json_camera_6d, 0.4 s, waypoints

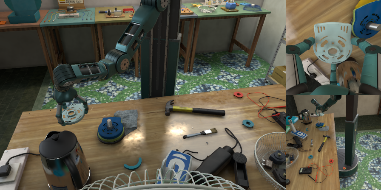R -318 83 943, 4 79 61, 68 43 -60, 106, tips 0 -63 153, 53 30 153, -52 30 153. Base. Camera 766, 0 -81 -59
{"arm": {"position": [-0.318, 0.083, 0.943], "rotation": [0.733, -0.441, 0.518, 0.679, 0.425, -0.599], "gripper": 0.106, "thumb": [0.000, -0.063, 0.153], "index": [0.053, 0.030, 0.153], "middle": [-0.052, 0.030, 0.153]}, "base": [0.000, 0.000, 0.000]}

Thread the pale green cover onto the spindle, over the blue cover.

{"arm": {"position": [-0.315, 0.081, 0.942], "rotation": [0.733, -0.438, 0.521, 0.679, 0.425, -0.598], "gripper": 0.092, "thumb": [0.000, -0.053, 0.153], "index": [0.039, 0.021, 0.153], "middle": [-0.039, 0.021, 0.153]}, "base": [-0.068, -0.006, 0.192]}
